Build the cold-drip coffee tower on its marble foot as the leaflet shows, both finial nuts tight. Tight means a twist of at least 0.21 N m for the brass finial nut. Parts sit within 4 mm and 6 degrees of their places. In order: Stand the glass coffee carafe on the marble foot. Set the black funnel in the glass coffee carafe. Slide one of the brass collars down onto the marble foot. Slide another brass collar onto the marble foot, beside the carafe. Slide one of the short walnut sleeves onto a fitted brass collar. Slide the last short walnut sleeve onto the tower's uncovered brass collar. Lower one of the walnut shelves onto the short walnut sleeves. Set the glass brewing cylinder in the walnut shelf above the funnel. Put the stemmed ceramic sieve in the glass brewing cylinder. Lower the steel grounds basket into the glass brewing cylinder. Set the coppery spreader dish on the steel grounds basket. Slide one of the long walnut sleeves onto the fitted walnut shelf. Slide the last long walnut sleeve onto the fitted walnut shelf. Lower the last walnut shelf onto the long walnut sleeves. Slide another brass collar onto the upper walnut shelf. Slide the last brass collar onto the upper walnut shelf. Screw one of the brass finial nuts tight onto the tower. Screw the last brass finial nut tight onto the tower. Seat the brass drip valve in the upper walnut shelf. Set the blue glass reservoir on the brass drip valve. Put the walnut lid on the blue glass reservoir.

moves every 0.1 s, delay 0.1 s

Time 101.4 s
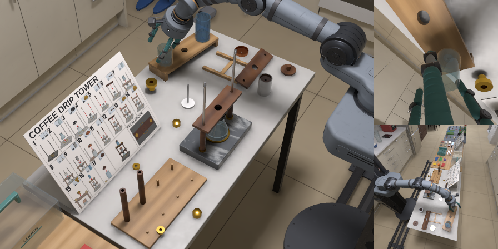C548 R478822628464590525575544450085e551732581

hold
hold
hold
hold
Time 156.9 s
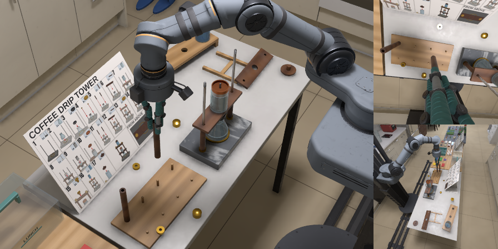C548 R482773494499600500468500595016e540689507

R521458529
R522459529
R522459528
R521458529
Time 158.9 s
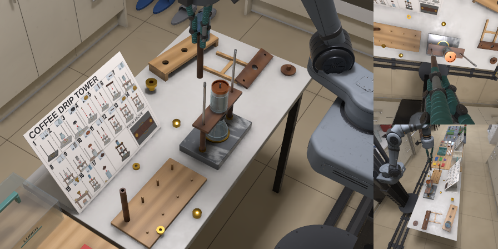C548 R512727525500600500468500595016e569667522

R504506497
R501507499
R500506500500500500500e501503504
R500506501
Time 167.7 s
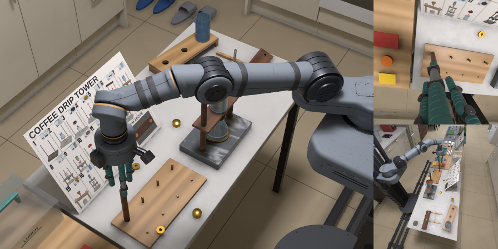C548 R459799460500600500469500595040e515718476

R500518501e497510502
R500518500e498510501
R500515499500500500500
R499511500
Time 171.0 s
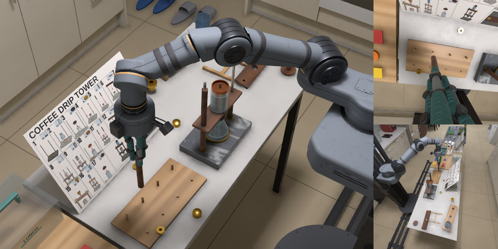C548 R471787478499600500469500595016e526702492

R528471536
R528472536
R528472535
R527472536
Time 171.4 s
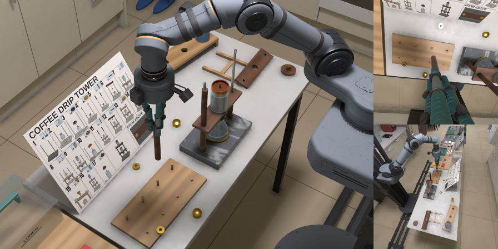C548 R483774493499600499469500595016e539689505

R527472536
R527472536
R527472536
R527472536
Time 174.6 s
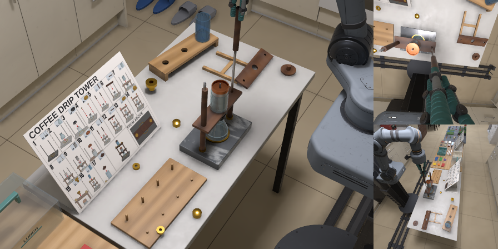C548 R538731559500600500469500595016e592664536

R500508500
R501507500500501500500
R500505500500508500500
R500504500500516500500
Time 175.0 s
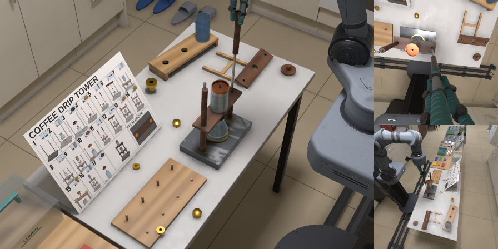C548 R538734559500600500471500596016e593664536

R500504500500519500500
R500504500500516500500
R500504501500503500500
R500503501500489500500
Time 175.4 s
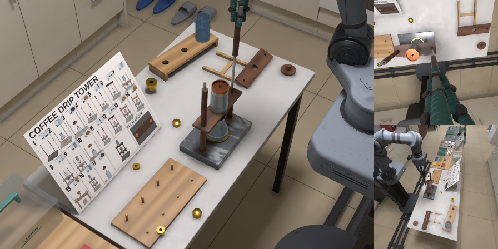C548 R538736559500600500494500600016e593664536

R500503500500482500500
R500503499500482500500
R500502499500489500500
R500500500500496500500
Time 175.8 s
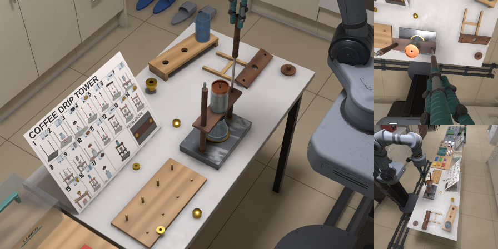C548 R538737559500600500470500596016e593664536

hold
hold
R500506500
R500513500
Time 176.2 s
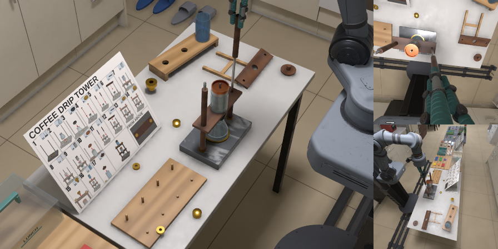C548 R538737559500600500469500595016e593664536

R500524500
R499532500
R500536500
R500537500
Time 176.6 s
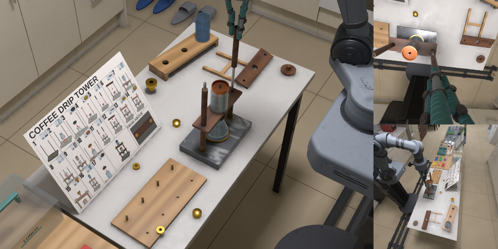C548 R538749559501600500469500595016e592665537

R500537500
R500536500
R500534500
R500529500
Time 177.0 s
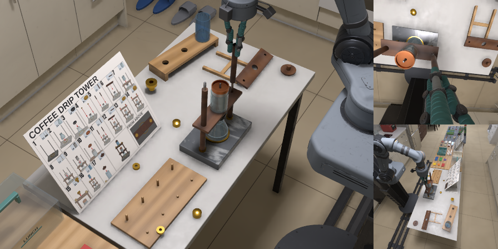C548 R538765559500600500469500595016e589667539

R500520500
R500513500e498505503
R500510500e499505503
R500508500
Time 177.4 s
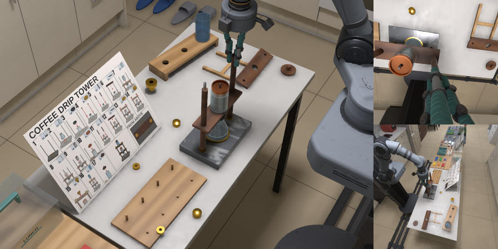C548 R538774559500600500469500595016e586669541

R500505500
hold
hold
R500503500500500500518
hold
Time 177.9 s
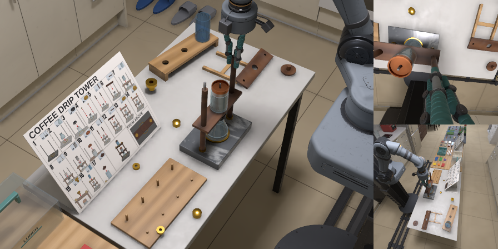C548 R538775559500600500469500595016e585670541

hold
hold
hold
hold
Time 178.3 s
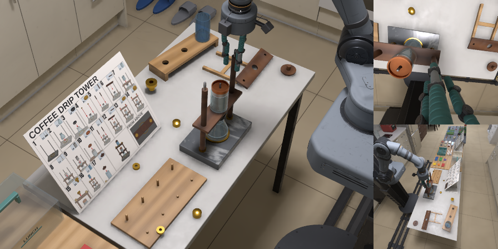C548 R538776559500600500469500595034e585670541

hold
hold
R500495500
R500489500
R500480500
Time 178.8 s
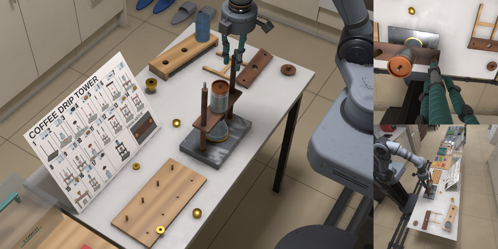C548 R538775559500600500469500595034e586669541

R500473500
R500469500
R500470500500500500540
R500478500500500499540
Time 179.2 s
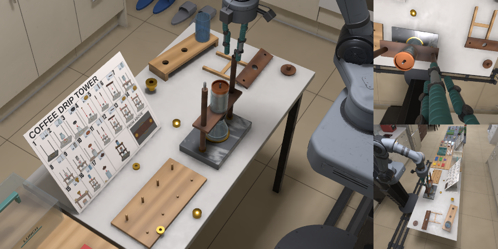C548 R538764559499600500469500595034e590667539

R500487500500500499540
R500494500500500499540
R500498500500500500540
R500500500500500500537
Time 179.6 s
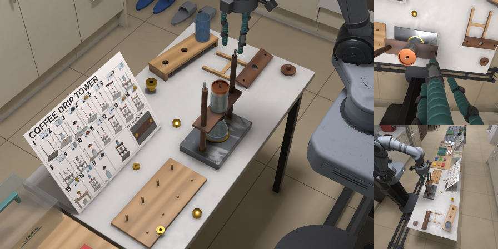C548 R538757559500600500469500595055e591666538

hold
hold
hold
hold
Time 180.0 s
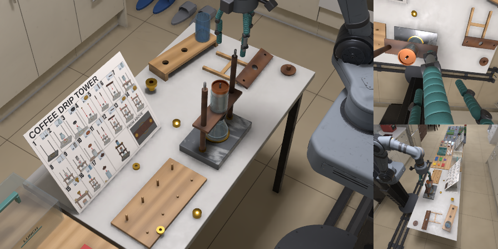C548 R538757559500600500469500595091e591666538

hold
R500503500
R500509500e501509501
R500517500e501518501
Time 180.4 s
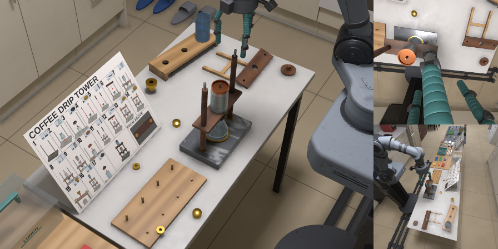C548 R538758559500600500469500595092e591666538

R500523500e500522500
R500525500e499522500
R500523500e500521500
R500518500e501520500
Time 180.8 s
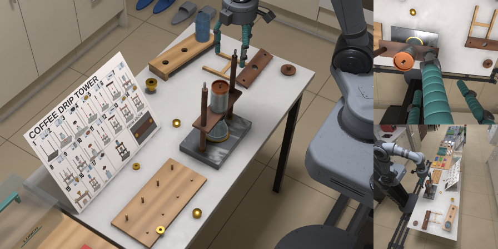C548 R538768559500600500469500595092e591674538

R500510500e502516499
hold
hold
hold
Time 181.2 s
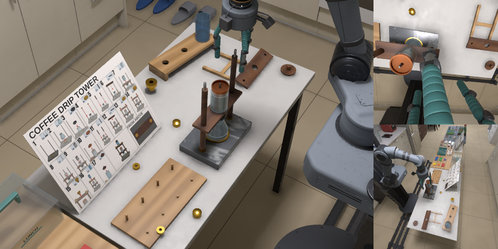C548 R538771559500600500469500595092e592681538

hold
R500501501
R501504504500499500500
R503508509500497500500
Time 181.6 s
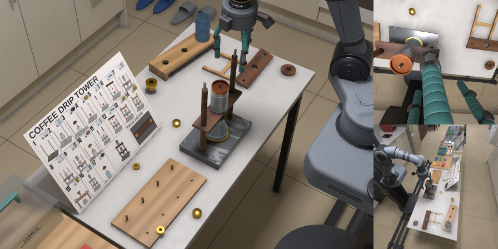C548 R538772559500600500469500595092e591681538

R507515517500494500500
R510521526500492500500
R512527533500491500500
R513530537500490500500
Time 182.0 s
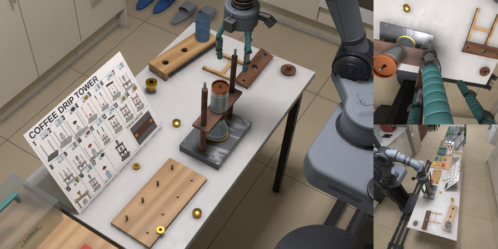C548 R541779568500600500460500591092e591682542

R513532538500489501500
R513531538500489501500
R514531538501489500500
R513532538501489500500
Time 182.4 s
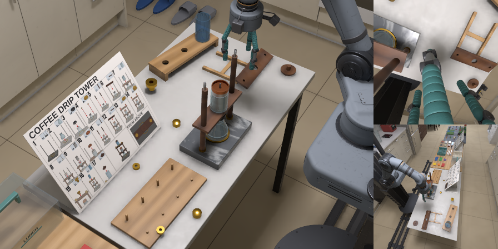C548 R547793584500600499445501583092e588688553

R513532539501488501500
R514531539501488501500
R514531539501489501500
R513531538501489500500
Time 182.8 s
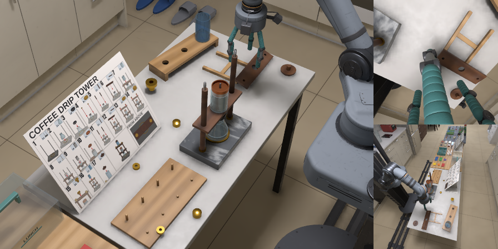C548 R553807601500600498431501572092e587697566

R513531538501489500500
R512531538502489500500
R512528535502490501500
R510524530501491501500
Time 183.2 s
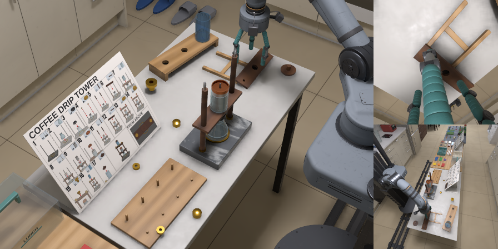C548 R559821617501600499420501560092e586710578

R507517522501494500500
R503510513502497500500
R501503505
R500500501
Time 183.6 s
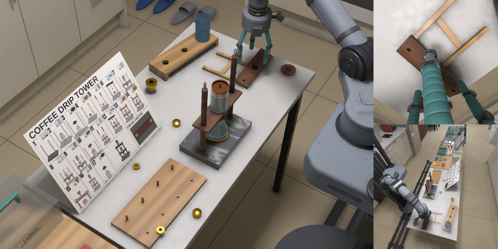C548 R562828625500600499415501553092e587718585

hold
R499500501500500500500
R500500500
hold
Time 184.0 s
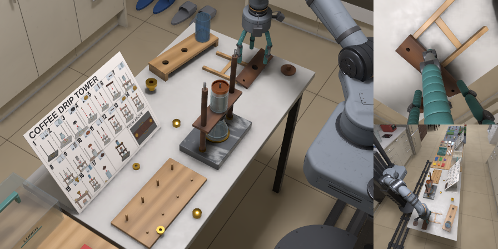C548 R562828625500600500415500553092e587718585

hold
R501500500502500503500
R504501499505500507500
R507501498508500511500
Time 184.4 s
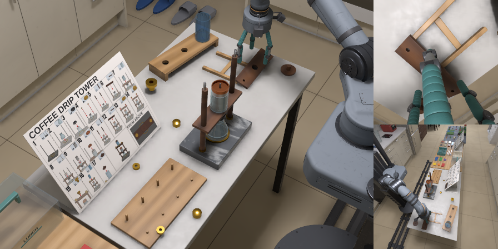C548 R562828625497600502415497553092e588717585

R508500498510500514500e534488488
R508500499508500513500
R507499499506500509500
R502500500503500505500
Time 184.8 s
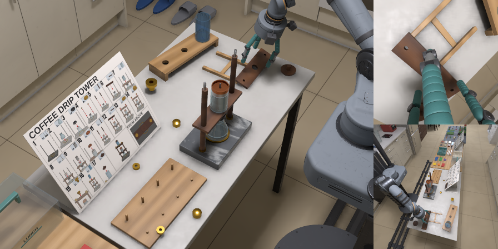C548 R566828625480597515418475551092e600713581

R500500500
hold
hold
R499504501
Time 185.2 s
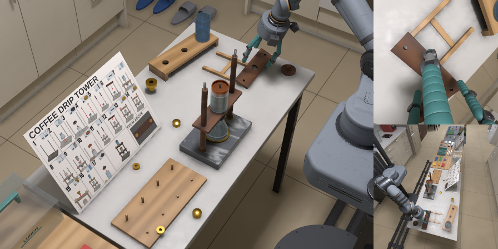C548 R566828625477596516419472551092e603712579

R498509501
R496514503
R496517504
R496518504
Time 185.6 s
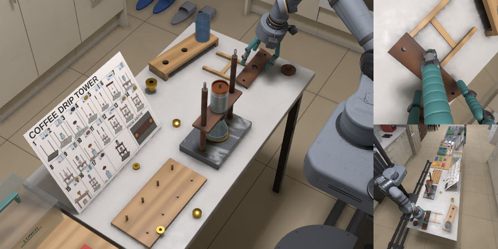C548 R565833625477596516419472551092e602715581

R496516503
R496513502
R497509501
R499505501
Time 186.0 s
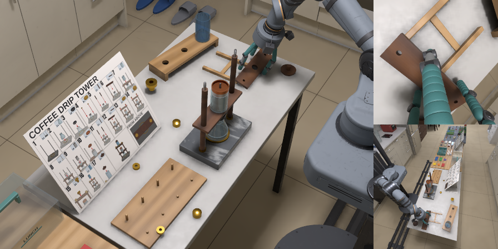C548 R563839627477596516419472551092e600721583

hold
hold
R500502500500501501486
hold
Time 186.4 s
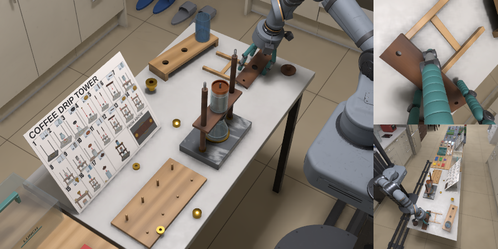C548 R563839627478596516419473551092e599722584

R499502500501500501500
hold
hold
hold
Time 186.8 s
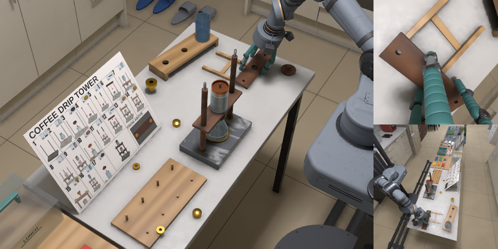C548 R563839626477596516419472551082e600722583

R499502501500500501494
R499497501
R499490501
R500485501
R500485500
